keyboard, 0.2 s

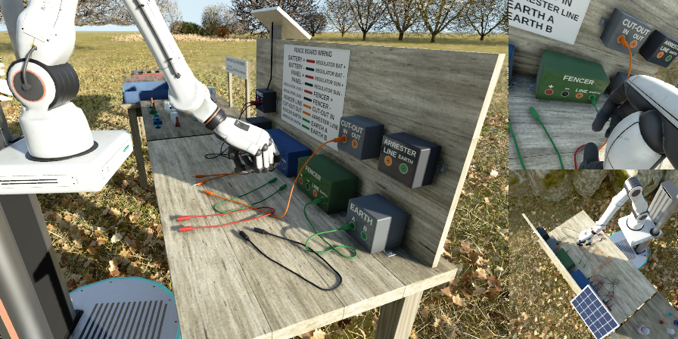R 10 381 807, 15 98 15, 98 -12 -18, 9, tips 24 45 155, 25 89 157, 9 61 104, -14 58 93, -30 55 84. Base. Camera 495, 0 42 91, 100 0 0

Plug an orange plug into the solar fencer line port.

> a18 f11 w6 q7 x1
